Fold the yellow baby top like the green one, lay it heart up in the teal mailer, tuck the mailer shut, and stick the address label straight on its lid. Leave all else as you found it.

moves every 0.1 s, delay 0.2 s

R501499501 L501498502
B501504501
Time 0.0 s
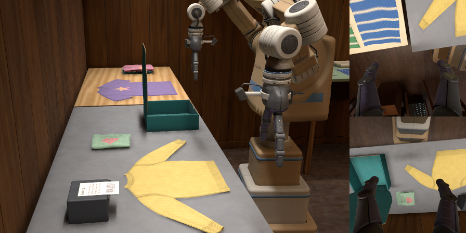C518 R520577634500600500501500400126t500426646i500574647e551501682 L553581453500600500499500600126t500575646i500426647e570509509

B502513503
B505525507
R502499498 B507537510
L501501497 B509548513
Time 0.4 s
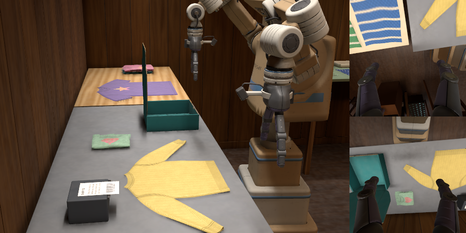C518 R519577632500600500501500400126t500426646i500574647e550501679 L554580452500600500499500600126t500575646i500426647e570509506

B510556515
B510560516
B511562516
B511562516
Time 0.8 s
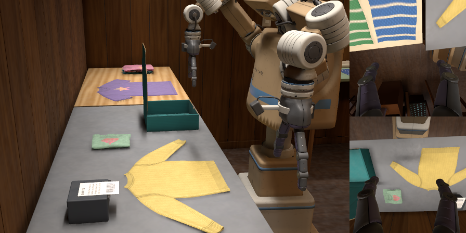C518 R516577604500600500506500400126t500426646i500574647e545501657 L557581425500600500494500600126t500575646i500426647e571509485

B510556515
B509550514
B507542511
B505531508
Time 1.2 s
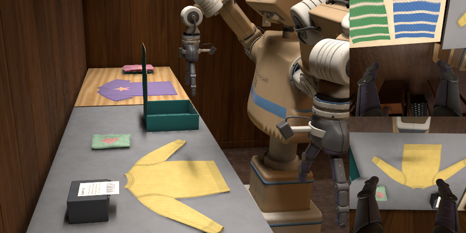C518 R513577574500600500510500401126t500426646i500574647e539501629 L563581398500600500490500599126t500575646i500426647e574509458

B503518505
hold
hold
hold
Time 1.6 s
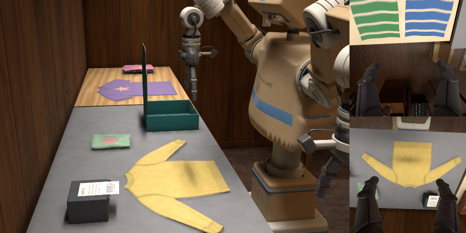C518 R512577561500600500512500401126t500426646i500574647e537501614 L566581385500600500487500599126t500575646i500426647e576508444

hold
hold
hold
hold
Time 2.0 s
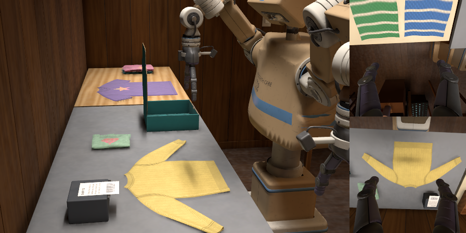C518 R512577562500600500513500401126t500426646i500574647e537501613 L566581386500600500488500599126t500575646i500426647e576509443

hold
hold
hold
hold
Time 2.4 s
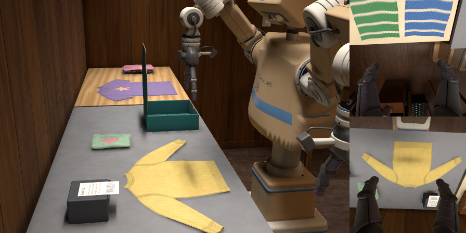C518 R512577562500600500512500401126t500426646i500574647e537501613 L566581386500600500488500599126t500575646i500426647e576509443

Le502497502
Le504493504
hold
R501500505t500512500i500488500 L499498507t500488500i500512500e498494506
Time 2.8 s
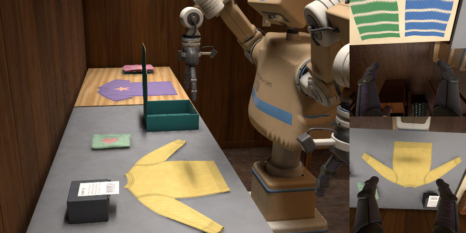C518 R512577562500600500512500401126t500426646i500574647e537501613 L566581386500600500487500599126t500575646i500426647e577508444

R500502511500502500500 L496499515500498500500e490492513
R499504516500503500500t500511500i500489500 L494498522500497500500t500489500i500511500
R499505519500503500500t500507499i500490499 L493499526499497500500t500493499i500510499
R500506520500503500500t500506500i500489500 L492500527500496500500t500494500i500511500
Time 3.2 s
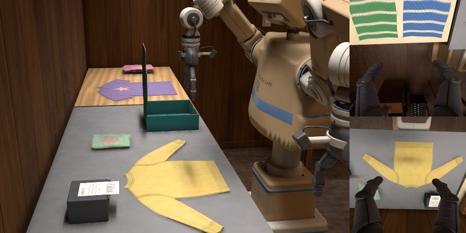C518 R512577563500600500511500401113t500435647i500564647e536501615 L565581389500600500486500599113t500565647i500435647e575504448

R500506521500503500500t500505500i500489500 L491500528500496500500t500494500i500511500
R499507522500504500500t500506500i500488500 L491502530500496500500t500494500i500512500
R498509524500504500500t500507500i500489500 L490503533500496500500t500493500i500512500
R499510525500504500500t500508500i500489500 L489503534501495500500t500493500i500512500
